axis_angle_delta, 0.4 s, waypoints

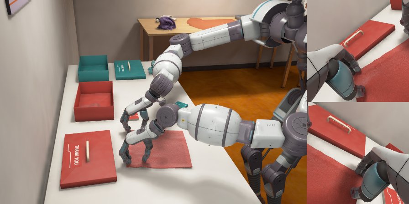R 841 -85 33, 2 -2 -100, 96 -28 3, 42, tips 21 27 153, 30 89 155, 6 89 154. L 896 128 33, 3 -1 -100, -96 29 -4, 42, tips 21 -27 153, 30 -89 155, 6 -89 155. Base. Camera 1150 1022 789, -30 -83 -47, -94 33 2

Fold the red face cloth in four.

right position: 0.6 0.1 -0.9; gripper: 4.4; thumb: 0.0 -0.1 0.0; index: 0.0 0.1 0.0; middle: 0.0 0.0 0.0
left position: 0.5 -0.2 -0.8; rotation: -0.19 0.68 -0.71 0.2; gripper: 4.4; thumb: 0.0 0.1 0.1; index: 0.0 -0.1 0.0; middle: -0.1 -0.1 0.0
base: 0.0 0.0 0.0
